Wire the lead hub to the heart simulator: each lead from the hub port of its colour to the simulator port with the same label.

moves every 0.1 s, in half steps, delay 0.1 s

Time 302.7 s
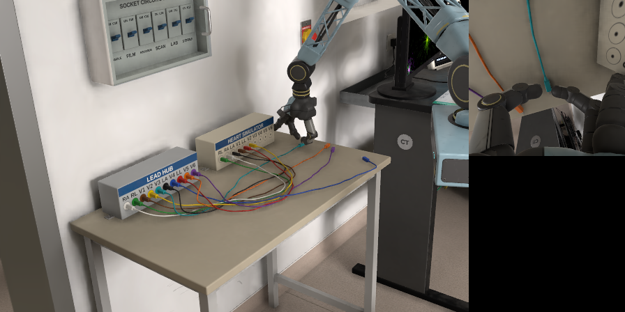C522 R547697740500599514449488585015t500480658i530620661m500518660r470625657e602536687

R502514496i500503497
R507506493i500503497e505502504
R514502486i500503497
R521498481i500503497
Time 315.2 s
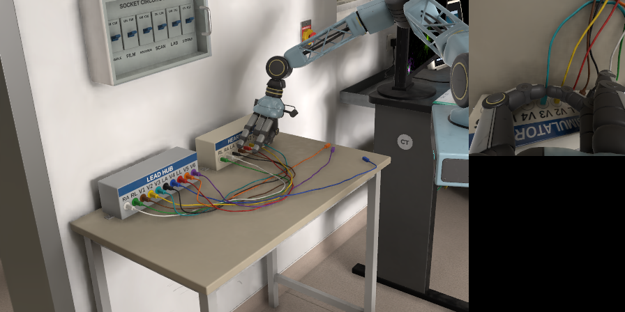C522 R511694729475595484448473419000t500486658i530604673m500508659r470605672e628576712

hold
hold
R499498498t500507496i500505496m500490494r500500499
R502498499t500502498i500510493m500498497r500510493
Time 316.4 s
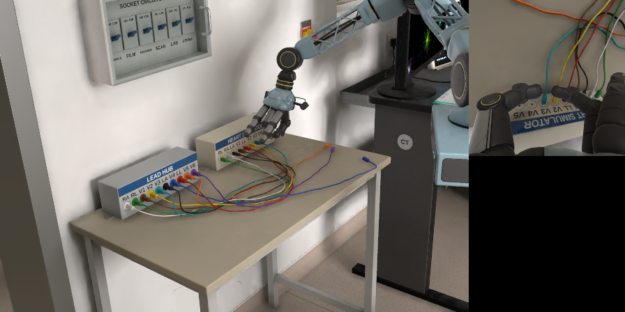C522 R522686724475596487443475422015t500480657i530620661m500518660r470625657e636565710

R609488461503526491500i500504496e552412463
R613494460503528491500e549412458
R619498461502528489500i500504497e541416453
R619500461502528489500i500505496e534418450
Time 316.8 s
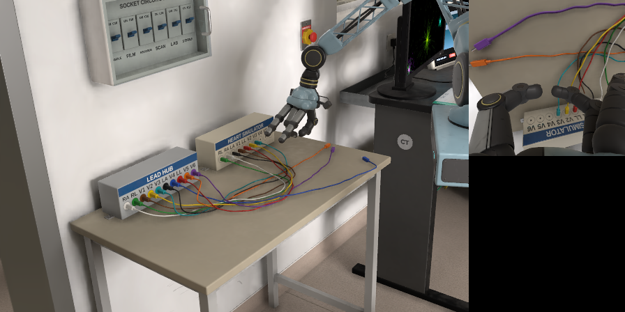C522 R544684716479598494428481434015t500480657i530621660m500518660r470625657e647547702

R619502461503526491500i500504496e527422448
R617504462503526491500i500501499e520424448
R617504462502528489500e512430446
R612504463502528489500i500503498e506436448
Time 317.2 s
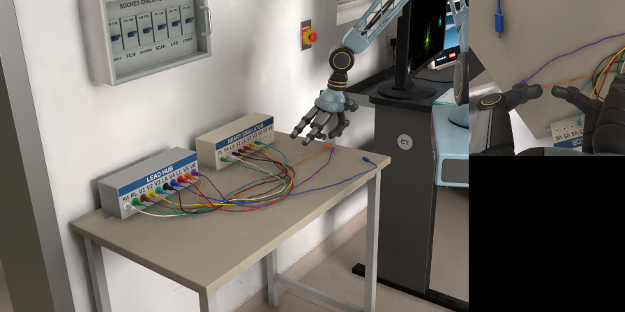C522 R571684708485599501414488451015t500480657i530623659m500518660r470625657e654527689

R602506465503524491500e499446452
R591504470503520491500i500501499e496454459
R575504476502516492500e498466468
R561504480501510494500e503476476
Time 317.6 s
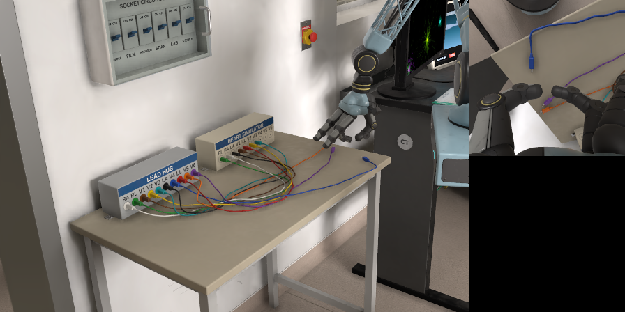C522 R589685702491599504407493463015t500480657i530625657m500518660r470625657e654519681

R545504484501506497500
R531502489
R516500494
R506500498
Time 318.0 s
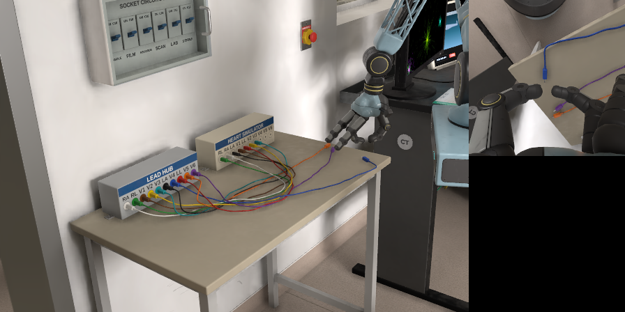C522 R597685699492600505406494466015t500480657i530624657m500518660r470625657e655515677

hold
hold
hold
R502520496500498500500
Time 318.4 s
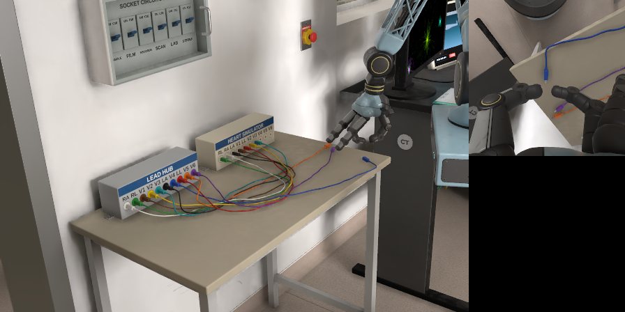C522 R597685699493600505406495466015t500480657i530624657m500518660r470625657e655515677

R502542492499496498500
R501556490499494498500e464532536
R499554491500494500500e465532533
R502546492
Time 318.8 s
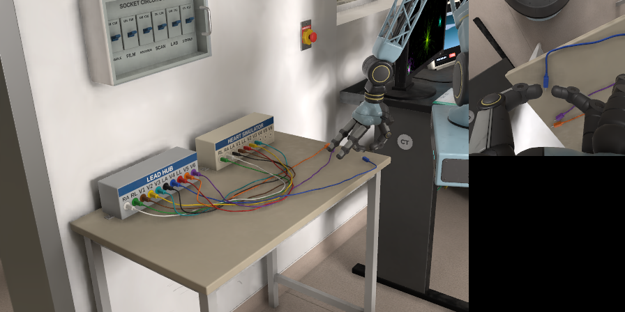C522 R598693698493600504407495464015t500480657i530624657m500518660r470625657e650519682

R501538494500498500500
R500528500
R500520500
R500510500
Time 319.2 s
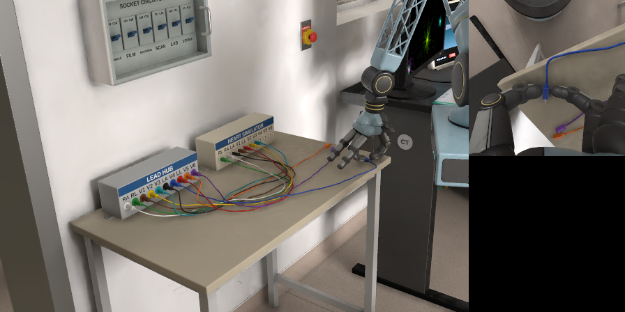C522 R598701697493600504408495462015t500480657i530624657m500518660r470625657e645524687

hold
R500500500t500500501
hold
Rt500503500m500497500
Rt500504500m500495500
Rt500504500
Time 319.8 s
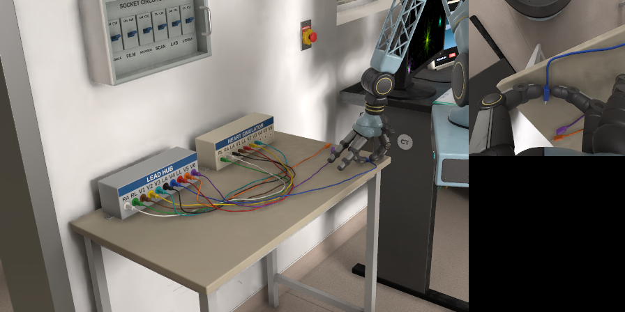C522 R598702697493600504407495462011t500482657i530624657m500516660r470625657e644525687

Rt500504500m500495500
Rt500499500m500498499
Rt500501499i500497503m500495497r500497503
Rt500503497i500493506m500492495r500493506
Rt500505497i500493506m500492495r500493506
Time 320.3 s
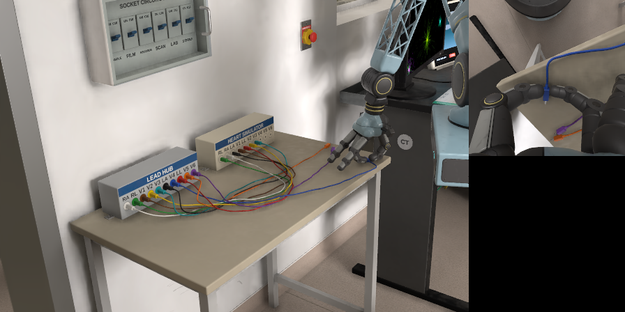C522 R598702697493600504408495462007t500483658i530623658m500514660r470624658e644525687

Rt500506497i500492506m500492496r500492506
Ri500492506r500492506
Ri500492506r500492506
Ri500492505r500492505
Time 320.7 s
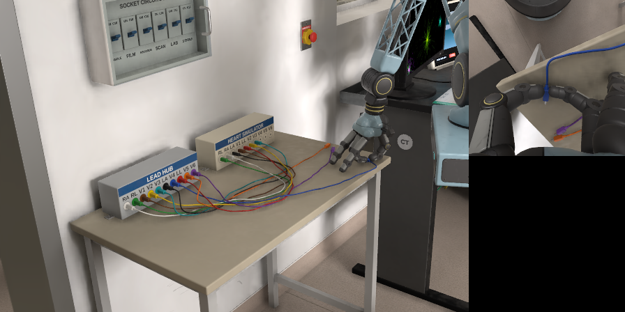C522 R598702697493600504408495462006t500484657i530615665m500513659r470615665e644525687

Ri500492505r500492505
Rt500506497m500489495r500493505
R501494502t500511494i500492505m500483490r500493504
R501484502t500513493i500492505m500480488r500495503
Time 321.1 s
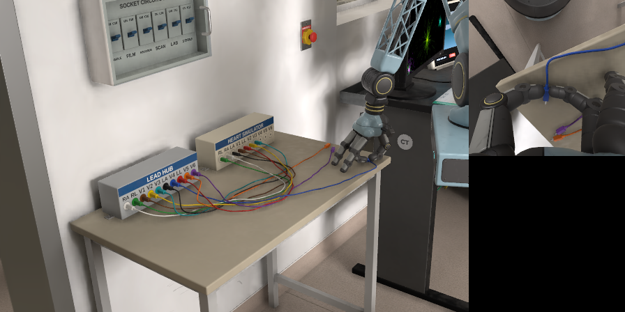C522 R598701697492600504408494462006t500484657i530611668m500513659r470607671e645525687

R497470502i500492505m500480488r500499500
R488460503502498499500i500493504r500498501
R472452512498494501500i500494503m500479488r500497501
R450452519498488504500r500496502e547498495
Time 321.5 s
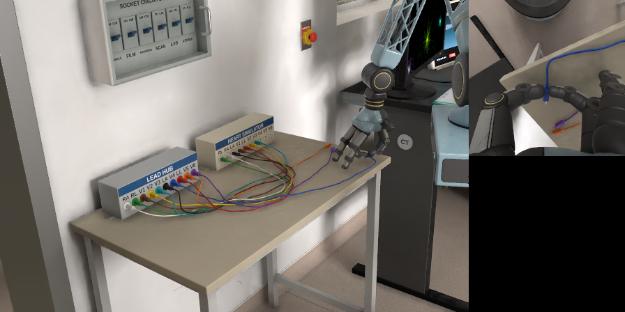C522 R597696697493600504408495462005t500485657i530603673m500513659r470603673e646521684

R428458532496482505500
R409470540496478508500i500497501r500496502
R394482543494476509500
R389490546494476509500i500497501r500497501e508570555
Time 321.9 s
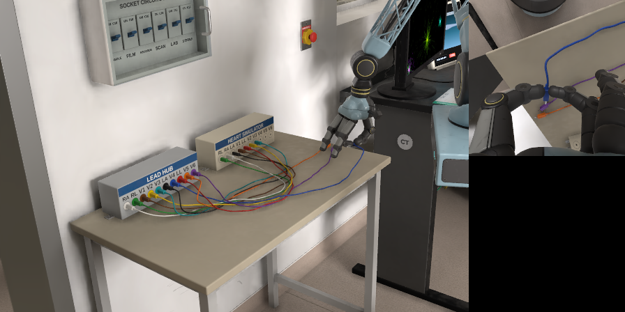C522 R581688704489599500414490450004t500485657i530597675m500513659r470598675e654526688

R385496548494476509500e499580559
R387500550494476509500e489586558
R387506550495476511500e478588556
R387510550495476511500e468590553
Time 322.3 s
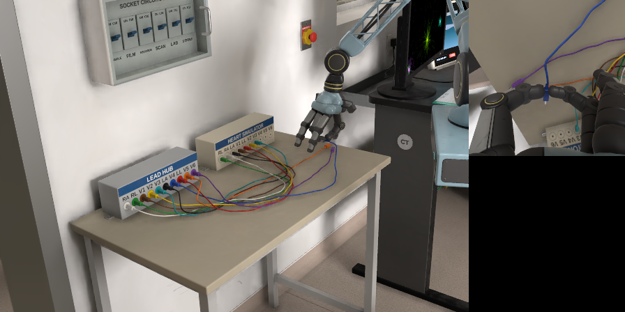C522 R561687712485599494423484438004t500485657i530595676m500513659r470595676e653539697

R389514550497476509500e459594550
R393516553497476509500
R401516550497478509500
R413518546496480508500
